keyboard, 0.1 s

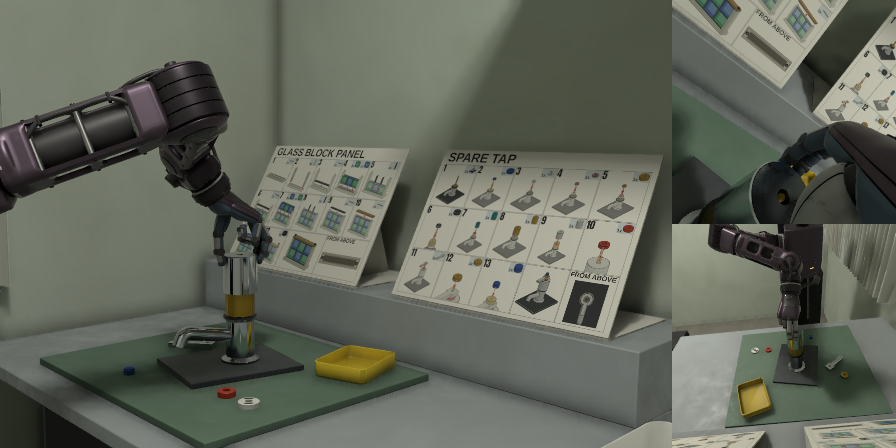R -159 205 1282, 0 100 0, 86 0 52, 50, tips 13 9 104, 20 71 105, 5 71 105, -8 33 51, -18 33 45. Camera 1202, 0 11 99, 100 -1 0

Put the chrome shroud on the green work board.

> r14 x15
